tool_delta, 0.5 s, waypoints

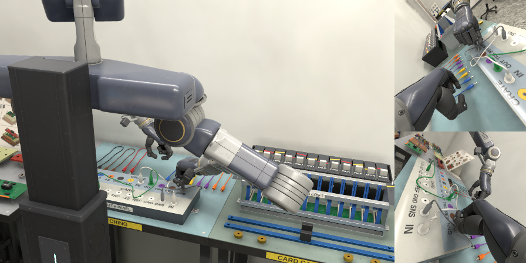R -41 728 1251, -22 95 25, -63 -33 71, 0, tips 35 65 102, 21 42 64, 6 40 64, -10 37 58, -22 37 54. L -129 713 1408, 1 100 0, -95 1 32, 6, tips 18 -32 106, 18 -62 108, 7 -43 75, -10 -40 66, -21 -39 60. Base. Camera 787, 0 39 92, 100 -1 0

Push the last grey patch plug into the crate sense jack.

R500491523500500500500t500500501i500500500m499500500r500500501l500500501 L500500500500500500501t500500500i500500500m500499500r500500499l500500500 B500500500
